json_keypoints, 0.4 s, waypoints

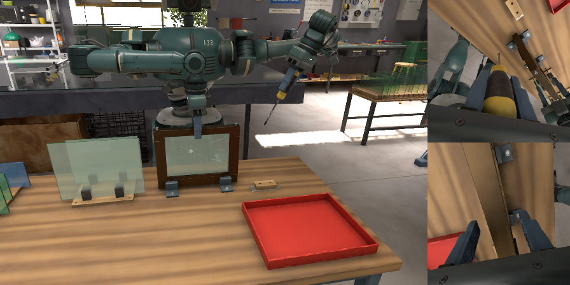R 393 -20 963, 0 1 -100, -100 1 0, 57. L 362 275 1083, -9 -39 -91, 62 -74 26, 29. Base. Camera 1179 -109 1279, -90 16 -41, 18 98 1
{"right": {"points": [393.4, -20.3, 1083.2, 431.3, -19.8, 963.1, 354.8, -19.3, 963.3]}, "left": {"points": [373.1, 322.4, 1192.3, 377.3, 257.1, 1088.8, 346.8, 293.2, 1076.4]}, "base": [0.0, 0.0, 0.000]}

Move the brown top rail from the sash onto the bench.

{"right": {"points": [392.5, -19.9, 1083.8, 411.2, -19.6, 963.9, 374.6, -19.4, 963.7]}, "left": {"points": [372.7, 322.3, 1192.6, 368.2, 267.2, 1085.6, 355.0, 282.9, 1080.2]}, "base": [0.3, 0.0, 0.000]}
